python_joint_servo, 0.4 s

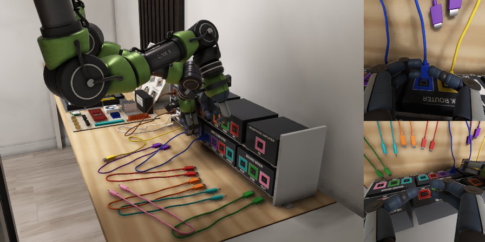R joints -17 3 102 -29 -100 -76, 513 -119 972, 21 24 -95, -5 97 23, 19, tips 0 -18 129, 12 18 131, -12 18 131. L joints -19 17 60 -36 -85 -67, 543 122 832, 6 -7 -100, 7 100 -7, 9, tips 0 14 128, 12 -12 130, -12 -11 131. Torso joints 782. Base. Camera 58 -876 1305, 39 85 -36, 91 -42 0
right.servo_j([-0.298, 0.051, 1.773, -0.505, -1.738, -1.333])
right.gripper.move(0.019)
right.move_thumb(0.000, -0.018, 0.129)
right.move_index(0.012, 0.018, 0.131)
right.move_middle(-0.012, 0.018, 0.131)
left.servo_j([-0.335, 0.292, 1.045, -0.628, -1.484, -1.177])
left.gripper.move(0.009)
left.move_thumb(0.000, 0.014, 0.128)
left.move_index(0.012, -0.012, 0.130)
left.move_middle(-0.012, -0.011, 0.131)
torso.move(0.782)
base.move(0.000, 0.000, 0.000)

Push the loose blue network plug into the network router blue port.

right.move_thumb(0.000, -0.019, 0.129)
left.servo_j([-0.324, 0.332, 0.989, -0.621, -1.465, -1.179])
left.gripper.move(0.000)
left.move_thumb(0.000, 0.006, 0.123)
left.move_index(0.012, -0.005, 0.126)
left.move_middle(-0.012, -0.003, 0.127)
